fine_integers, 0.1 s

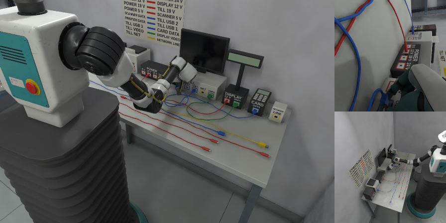R 654 -183 41, 68 -7 -73, 9 100 -1, 3, tips 18 34 124, 17 59 126, 7 45 63, -10 43 56, -22 41 51. Base. Camera -454 -552 695, 75 29 -59, 38 -92 3
65417,-18329,4097,1072,23878,-575,285,1771,3431,12364,1674,5933,12572,695,4499,6255,-988,4327,5627,-2178,4140,5084,0,0,0

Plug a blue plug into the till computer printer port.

66029,-18492,4115,1102,23791,-627,0,1776,6501,10896,2167,2705,10857,692,4500,6243,-998,4349,5617,-2118,4068,5102,5,-5,0
